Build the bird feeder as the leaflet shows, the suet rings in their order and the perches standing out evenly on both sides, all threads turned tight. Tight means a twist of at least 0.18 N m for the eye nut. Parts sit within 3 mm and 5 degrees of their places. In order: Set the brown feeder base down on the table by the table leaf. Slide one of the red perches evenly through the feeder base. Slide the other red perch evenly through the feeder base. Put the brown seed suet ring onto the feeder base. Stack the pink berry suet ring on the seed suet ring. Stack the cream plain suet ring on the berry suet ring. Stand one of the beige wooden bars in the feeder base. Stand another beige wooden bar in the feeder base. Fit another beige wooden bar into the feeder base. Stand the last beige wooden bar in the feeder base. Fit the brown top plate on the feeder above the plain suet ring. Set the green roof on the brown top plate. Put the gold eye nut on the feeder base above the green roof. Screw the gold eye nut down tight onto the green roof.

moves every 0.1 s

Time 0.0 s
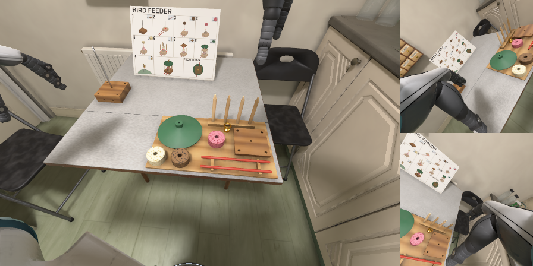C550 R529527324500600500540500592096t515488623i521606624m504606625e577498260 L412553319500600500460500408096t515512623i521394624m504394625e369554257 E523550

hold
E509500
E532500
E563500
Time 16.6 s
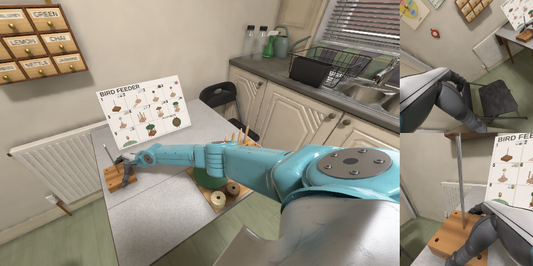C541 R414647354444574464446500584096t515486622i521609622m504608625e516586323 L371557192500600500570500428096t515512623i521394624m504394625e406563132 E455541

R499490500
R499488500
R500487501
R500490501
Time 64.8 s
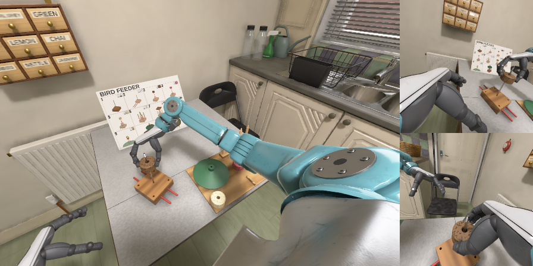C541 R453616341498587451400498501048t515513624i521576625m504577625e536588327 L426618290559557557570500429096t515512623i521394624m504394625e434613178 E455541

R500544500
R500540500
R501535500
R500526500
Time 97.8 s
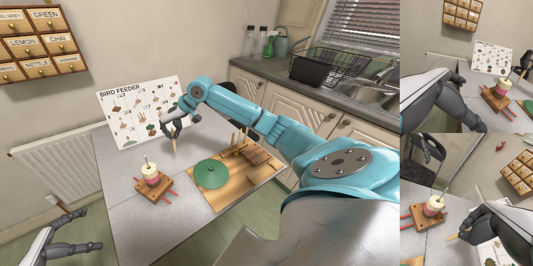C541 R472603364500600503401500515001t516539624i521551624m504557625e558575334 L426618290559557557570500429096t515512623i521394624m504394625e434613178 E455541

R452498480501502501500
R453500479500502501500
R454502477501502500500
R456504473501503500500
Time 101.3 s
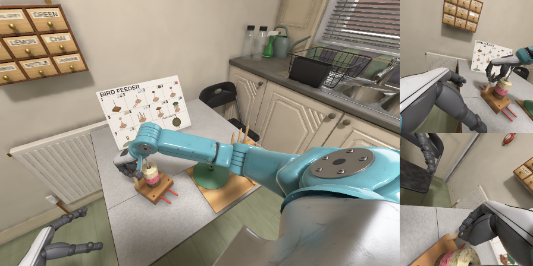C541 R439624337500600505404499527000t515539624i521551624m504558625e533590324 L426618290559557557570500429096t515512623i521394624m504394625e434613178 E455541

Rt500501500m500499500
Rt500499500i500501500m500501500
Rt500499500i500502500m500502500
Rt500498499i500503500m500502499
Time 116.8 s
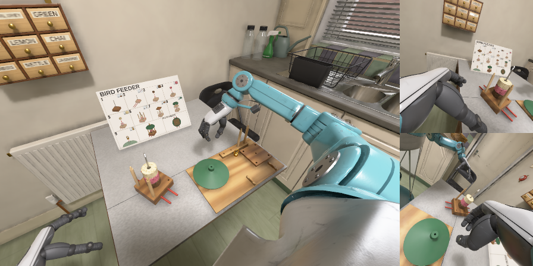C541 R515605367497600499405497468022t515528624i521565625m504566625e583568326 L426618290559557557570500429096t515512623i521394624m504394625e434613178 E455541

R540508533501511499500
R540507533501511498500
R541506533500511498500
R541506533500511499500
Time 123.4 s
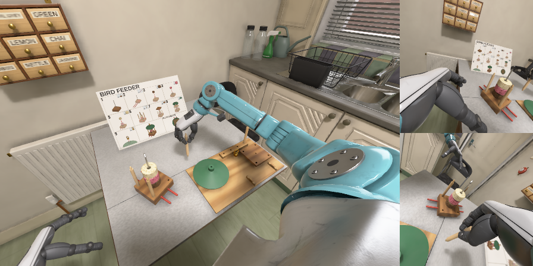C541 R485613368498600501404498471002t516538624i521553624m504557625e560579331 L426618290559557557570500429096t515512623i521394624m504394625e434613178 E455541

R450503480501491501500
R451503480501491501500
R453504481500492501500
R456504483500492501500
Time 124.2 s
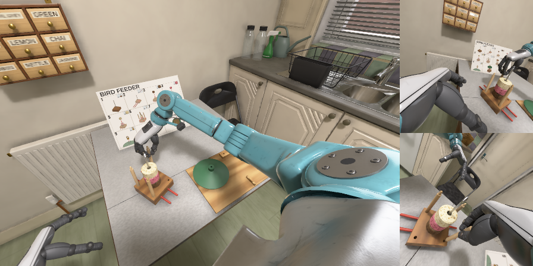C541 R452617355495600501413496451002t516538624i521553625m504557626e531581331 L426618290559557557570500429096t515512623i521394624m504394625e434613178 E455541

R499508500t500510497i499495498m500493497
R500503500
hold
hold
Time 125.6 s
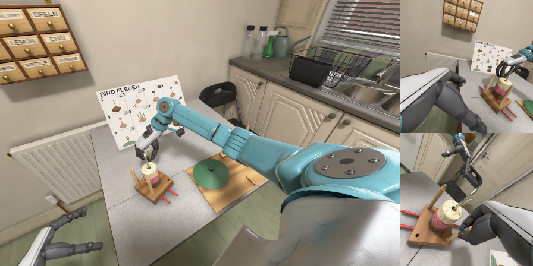C541 R452623355496600502413498451001t516539624i521552625m504557626e531583330 L426618290559557557570500429096t515512623i521394624m504394625e434613178 E455541

hold
hold
hold
Rt500510496m501492496
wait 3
Rt500505498i500498499m500496498
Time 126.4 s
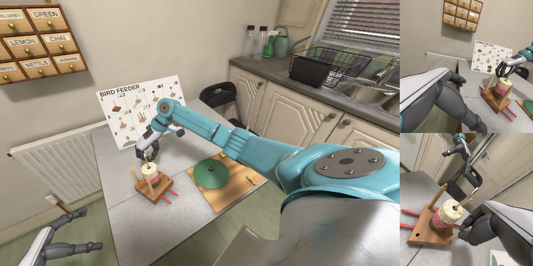C541 R452623355496600502413498451001t516539624i521552624m504557625e531583330 L426618290559557557570500429096t515512623i521394624m504394625e434613178 E455541

Rt500501500i500501500m500500501
Rt500499500m500501500
Rt500499500i500502500m500502500
Rt500498500i500502500m500502499
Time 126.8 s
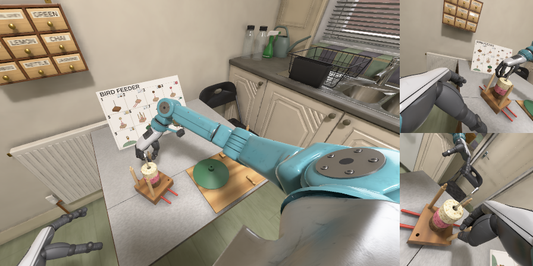C541 R452623355496600502413498451005t515537624i521554625m503559626e531583330 L426618290559557557570500429096t515512623i521394624m504394625e434613178 E455541

Rt500497500i500503500m500502499
Rt500493500i500508500m500506499
Rt500494500i500508501
Rm501503501
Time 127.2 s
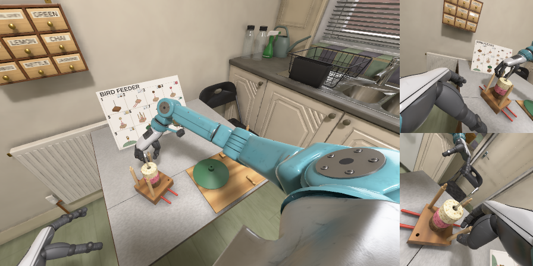C541 R452623355496600502413498451018t515530624i521562625m503564625e531583330 L426618290559557557570500429096t515512623i521394624m504394625e434613178 E455541

Ri500503501m501501501
R500494500
R501484499i500501500
R501475499t500498501i500502500m500501500
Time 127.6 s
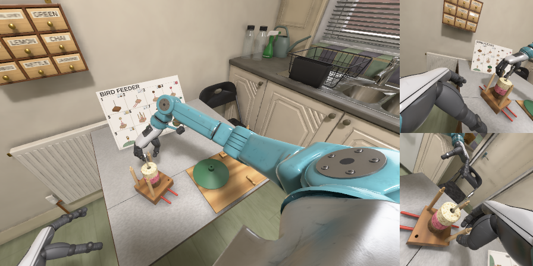C541 R452619355496600502413498451020t515530624i521564626m504565626e531582330 L426618290559557557570500429096t515512623i521394624m504394625e434613178 E455541

R501472499
R507473502500503500500t500499500
R518476507500508500500
R531480512499512499500
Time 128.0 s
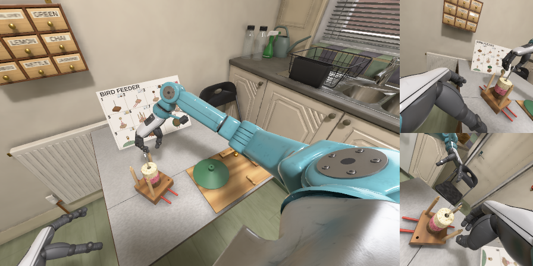C541 R457608357496600502409498458022t515528624i521566626m504566626e535579333 L426618290559557557570500429096t515512623i521394624m504394625e434613178 E455541

R541483516499515499500
R546486519499517500500e548494503
R548488520499517500500
R549489520499516500500
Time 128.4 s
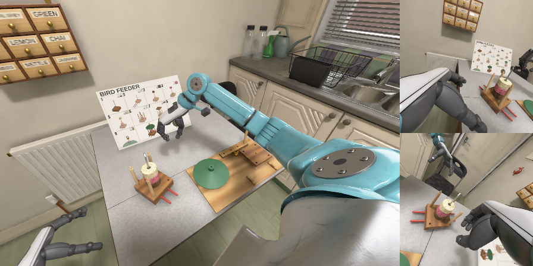C541 R477601365497600502402498482022t515528624i521566626m504566626e554577334 L426618290559557557570500429096t515512623i521394624m504394625e433613178 E455541

R549491519500516500500
R549493519500516499500
R550494520499517499500
R550496521499518500500
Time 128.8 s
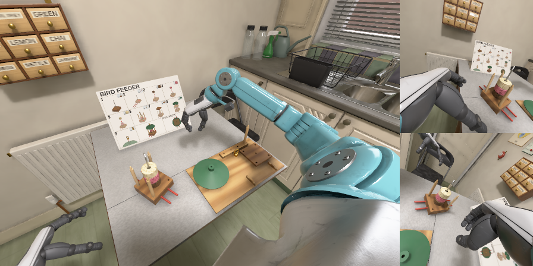C541 R499598373498600502400498507022t515528624i521566626m504566626e574571330 L426618290559557557570500429096t515512623i521394624m504394625e434613178 E455541

R549499521499518500500
R548503521499518499500
R547508522500517499500e525493485
R547511523500516499500
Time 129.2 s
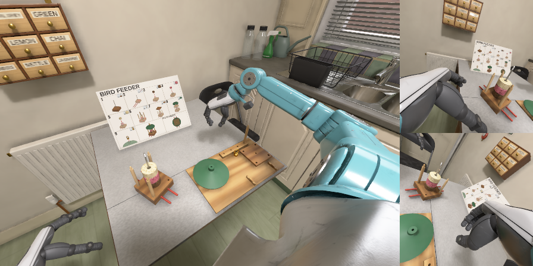C541 R519600382498600502405498532022t515528624i521566626m504566626e588565324 L426618290559557557570500429096t515512623i521394624m504394625e434613178 E455541

R548512524499515499500
R548511524500515499500
R547512523500515499500
R547513523500515499500
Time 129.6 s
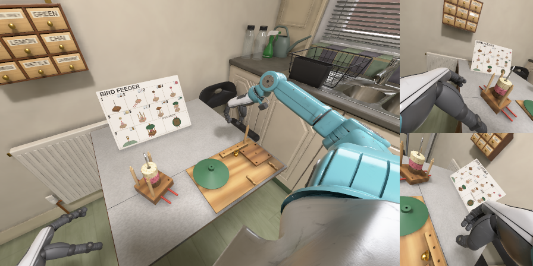C541 R540605392499600501415499552022t515528624i521566626m504566626e592568318 L426618290559557557570500429096t515512623i521394624m504394625e434613178 E455541

R546513523499515499500
R542512521499515499500
R535511518500513499500
R524511512500510499500
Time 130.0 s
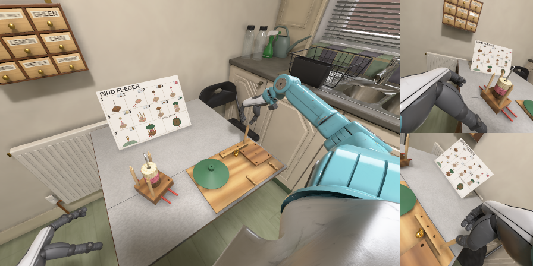C541 R557610400500600500427499568022t515528624i521566626m504566626e593569317 L426618290559557557570500429096t515512623i521394624m504394625e434613178 E455541

R511511506500506499500
R503509502
R500505500
hold
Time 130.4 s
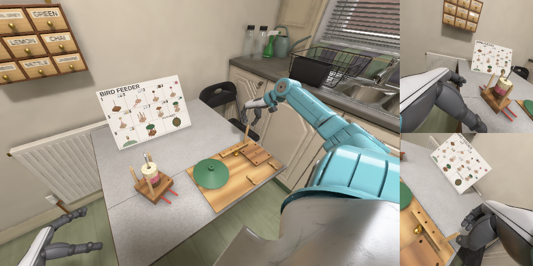C541 R558613401500600500430500571022t515528624i521566626m504566626e593570317 L426618290559557557570500429096t515512623i521394624m504394625e434613178 E455541

hold
hold
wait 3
R500510500
R500520499500501501500
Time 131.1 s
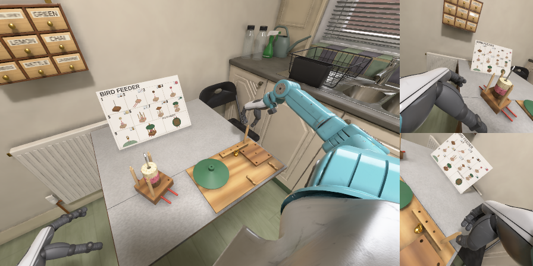C541 R558616401500600500430500571022t515528624i521566626m504566626e593571316 L426618290559557557570500429096t515512623i521394624m504394625e434613178 E455541

R500523499
R500520500501500500500t500502500i500496500m500496500
R500519500i500497499m500498499
R500517500t500507499i500495499m500497499
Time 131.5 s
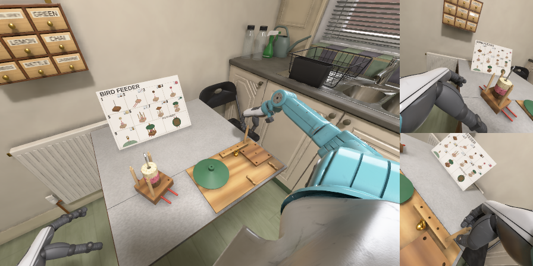C541 R558625401500600501430499571018t515530624i521562625m504563625e591575315 L426618290559557557570500429096t515512623i521394624m504394625e434613178 E455541

R500511500t500503500i500498500m500498500
Rt500503500i500498500m500498500
Rt500499500i500500501m500499500
R500500500t500502500i500498500m500499500
Rt500501500m500498500
Rt500503500i500494499m500495500
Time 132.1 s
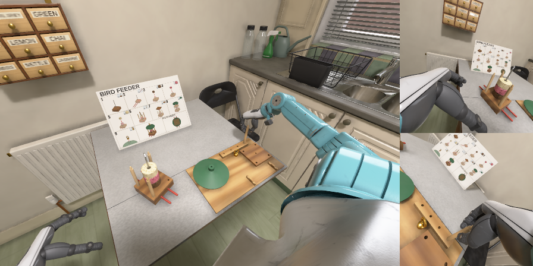C541 R558626401500600501430499571011t515534624i521559625m504561625e590576315 L426618290559557557570500429096t515512623i521394624m504394625e434613178 E455541

Rt500503500i500495500
Rt500503500i500496500m500495500
Rt500499500i500497500m500495500
Rt500503499i500498499m500499499
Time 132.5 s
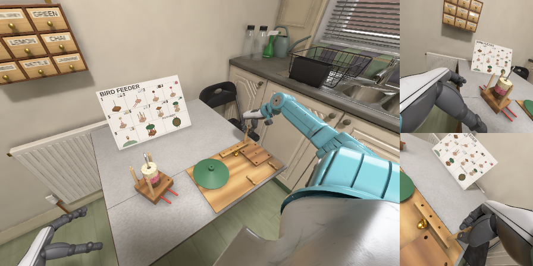C541 R558626401500600501430499571006t515535624i521555626m504556626e590576315 L426618290559557557570500429096t515512623i521394624m504394625e434613178 E455541

Rt501509497i499496498m500499498
R500499500t501510497
R500495500
R500490500t500507498i500496499m500497499
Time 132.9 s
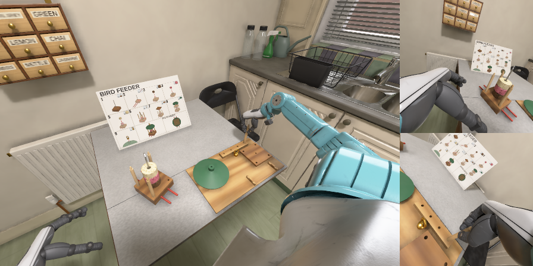C541 R558626401500600501430499571003t516537623i521554625m504557625e590576315 L426618290559557557570500429096t515512623i521394624m504394625e434613178 E455541

R500488500m500496499
R500488500
R500493500
R500497500
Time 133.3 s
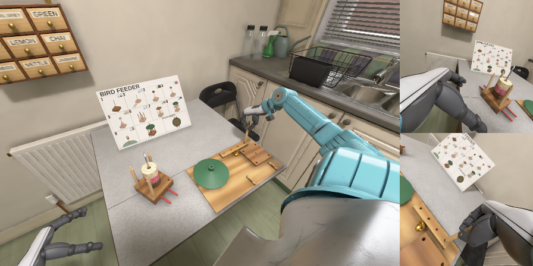C541 R558621401500600501430499571002t516538623i521553625m504557625e591574315 L426618290559557557570500429096t515512623i521394624m504394625e434613178 E455541

hold
hold
Rt499507498m500495498
Ri500496499
Rt499508498
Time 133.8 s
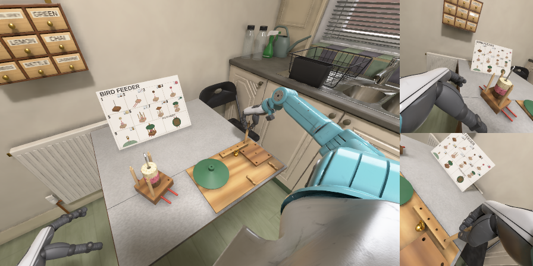C541 R558621401500600501430499571002t516538624i521553625m503556625e591574315 L426618290559557557570500429096t515512623i521394624m504394625e434613178 E455541

Ri499496498
Rt500509497i499496498m501494497
Rm501493497
R499499500t500510497
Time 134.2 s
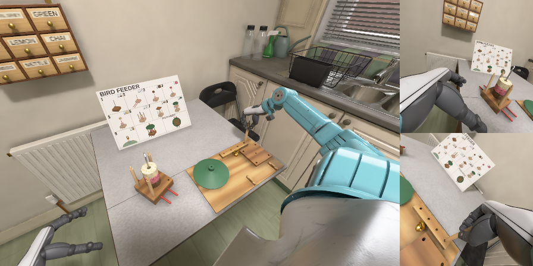C541 R558621401500600501430499571001t515538624i521552624m504557625e591574315 L426618290559557557570500429096t515512623i521394624m504394625e434613178 E455541

R497495498i500496499
R493492496500501500500e505495498
R484491490500502500500i500495498
R473491484500503500500
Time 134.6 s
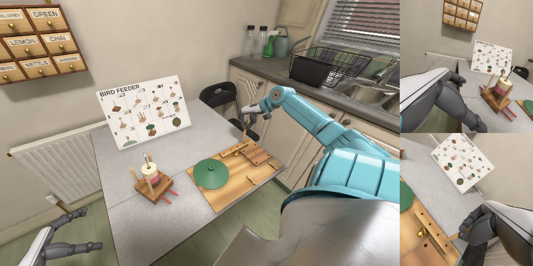C541 R553618398500600501431499573001t515538624i521551624m504557626e593573314 L426618290559557557570500429096t515512623i521394624m504394625e433613178 E455541

R463491478500504500500t500511496i499495498m501492497
R457490475501504500500
R454490473501503501500
R453491472500504501500
